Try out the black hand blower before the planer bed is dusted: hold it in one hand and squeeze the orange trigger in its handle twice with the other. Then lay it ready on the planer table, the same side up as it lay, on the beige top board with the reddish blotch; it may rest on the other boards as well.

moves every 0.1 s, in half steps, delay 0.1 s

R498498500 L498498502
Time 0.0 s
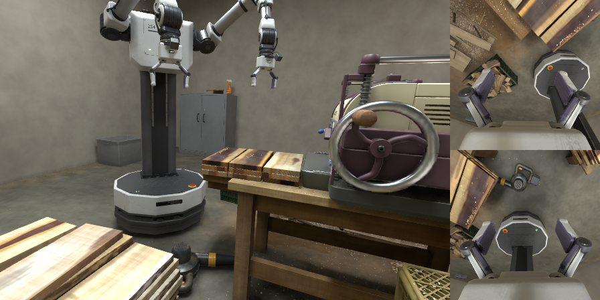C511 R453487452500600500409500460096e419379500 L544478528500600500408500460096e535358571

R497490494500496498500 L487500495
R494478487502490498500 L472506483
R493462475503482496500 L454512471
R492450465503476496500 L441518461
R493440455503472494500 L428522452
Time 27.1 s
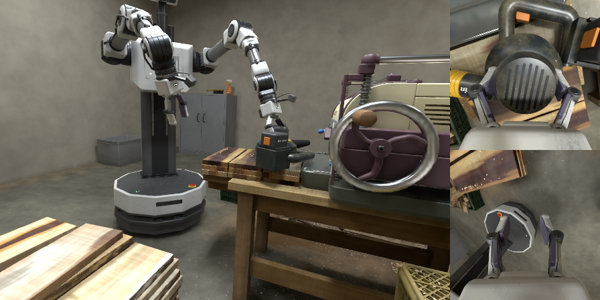C511 R461512446520592533452538421051e410426486 L552528468529592472434498424083e512419531

hold
hold
L497508504500500500513
hold
hold
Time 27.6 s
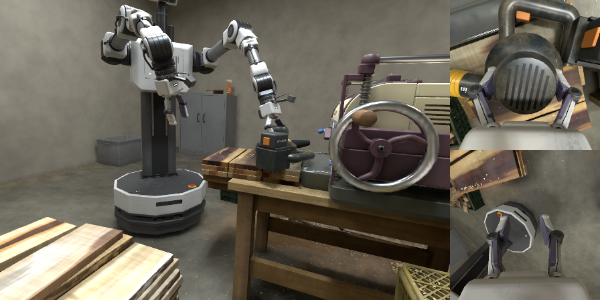C511 R461512446520592533452538421051e410427486 L552529469529592473434498425089e512419530

L498498502
L498494502
L498474502
L498452502
L496434502
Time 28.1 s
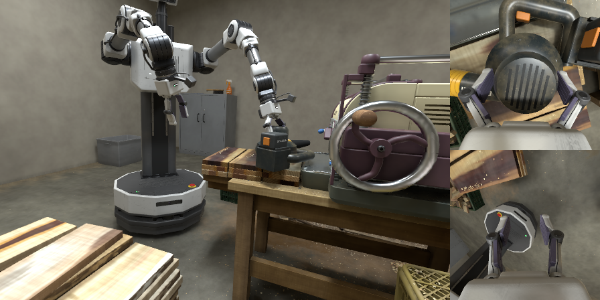C511 R461512446520592533452538421050e410427486 L552527469529592472434498425096e512419531

L496424502
L498414502
L498410502
L498416502
L498428502
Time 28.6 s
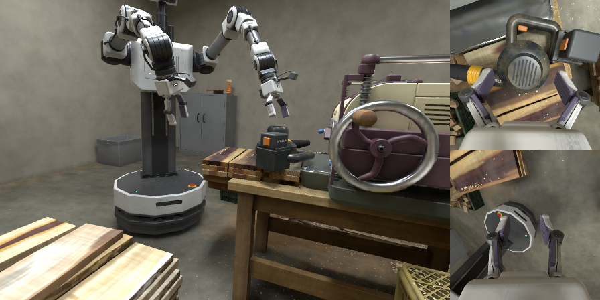C511 R461512446520592533452538421050e410427486 L552506469529592472434498425096e511404535

L498444502
L498458500
L498478502
L498490500
hold
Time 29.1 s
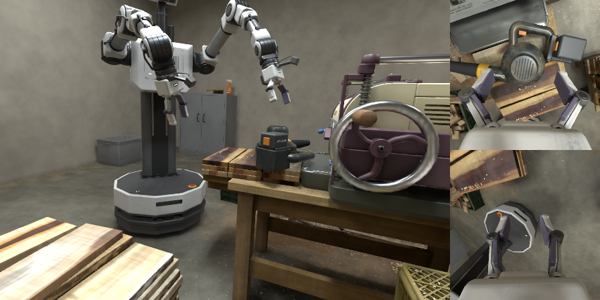C511 R461512446520592533452538421050e410427486 L552496469529592472434498425096e509395539

hold
hold
hold
hold
hold
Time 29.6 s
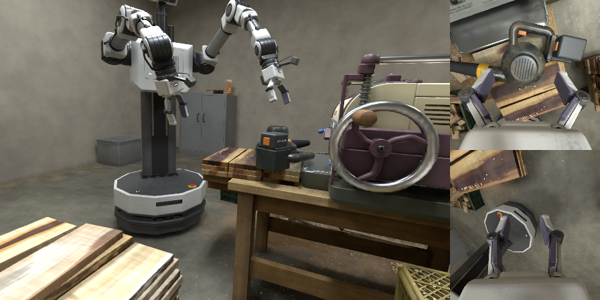C511 R461512446520592533452538421050e410427486 L552496469529592472434498425096e509395539

hold
hold
hold
hold
hold
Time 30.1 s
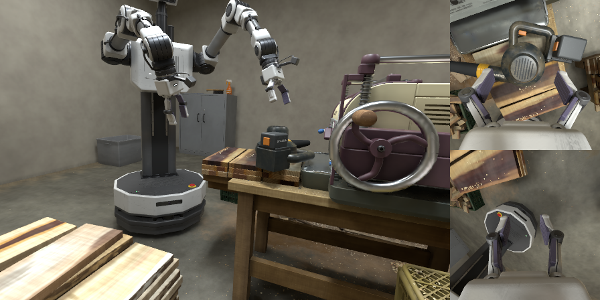C511 R461512446520592533452538421050e410427486 L552496469529592472434498425096e509395539

done
